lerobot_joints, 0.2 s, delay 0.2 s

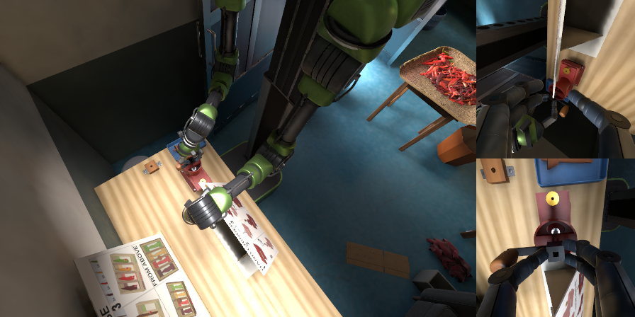R joints -40 -4 108 -25 -72 -141, 425 5 1012, 0 0 -100, -100 -2 0, 18, tips 0 -18 145, 12 18 146, -12 18 146. L joints 9 13 102 20 -103 -168, 486 204 1103, -45 -41 -79, 87 1 -49, 36, tips 0 27 145, 12 -26 146, -12 -26 147. Torso joints 824. Base. Camera 568 428 1963, -30 -30 -91, -81 59 8
{"right_j1.pos": -39.6, "right_j2.pos": -4.1, "right_j3.pos": 108.2, "right_j4.pos": -25.0, "right_j5.pos": -72.2, "right_j6.pos": -140.6, "right_grip.pos": 14, "right_thumb_x.pos": 0.0, "right_thumb_y.pos": -17.5, "right_thumb_z.pos": 144.6, "right_index_x.pos": 11.5, "right_index_y.pos": 17.6, "right_index_z.pos": 146.4, "right_middle_x.pos": -11.5, "right_middle_y.pos": 17.6, "right_middle_z.pos": 146.1, "left_j1.pos": 9.4, "left_j2.pos": 12.9, "left_j3.pos": 101.6, "left_j4.pos": 20.4, "left_j5.pos": -103.5, "left_j6.pos": -168.1, "left_grip.pos": 28, "left_thumb_x.pos": 0.0, "left_thumb_y.pos": 27.0, "left_thumb_z.pos": 145.4, "left_index_x.pos": 11.5, "left_index_y.pos": -25.8, "left_index_z.pos": 146.1, "left_middle_x.pos": -11.5, "left_middle_y.pos": -25.7, "left_middle_z.pos": 146.6, "t1.pos": 824.1, "forward.pos": 0.0, "left.pos": 0.0, "turn_left.pos": 0.0}

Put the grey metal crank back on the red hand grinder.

{"right_j1.pos": -39.6, "right_j2.pos": -4.4, "right_j3.pos": 106.5, "right_j4.pos": -25.4, "right_j5.pos": -70.3, "right_j6.pos": -139.6, "right_grip.pos": 2, "right_thumb_x.pos": 0.0, "right_thumb_y.pos": -4.5, "right_thumb_z.pos": 139.6, "right_index_x.pos": 11.5, "right_index_y.pos": 4.6, "right_index_z.pos": 142.4, "right_middle_x.pos": -11.5, "right_middle_y.pos": 5.6, "right_middle_z.pos": 142.1, "left_j1.pos": 9.4, "left_j2.pos": 12.9, "left_j3.pos": 101.6, "left_j4.pos": 20.5, "left_j5.pos": -103.5, "left_j6.pos": -168.1, "left_grip.pos": 28, "left_thumb_x.pos": 0.0, "left_thumb_y.pos": 27.1, "left_thumb_z.pos": 145.4, "left_index_x.pos": 11.5, "left_index_y.pos": -26.0, "left_index_z.pos": 146.0, "left_middle_x.pos": -11.5, "left_middle_y.pos": -25.8, "left_middle_z.pos": 146.5, "t1.pos": 824.2, "forward.pos": 0.0, "left.pos": 0.1, "turn_left.pos": 0.0}
